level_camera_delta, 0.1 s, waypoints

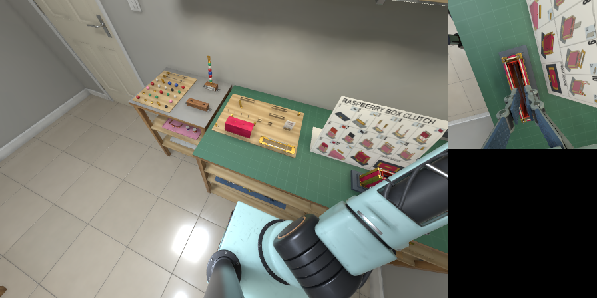R 736 518 221, 0 100 1, 39 -1 92, 13. Base. Camera 720, 0 85 52, 100 0 0

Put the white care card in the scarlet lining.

R460470540500500500510 B500500500
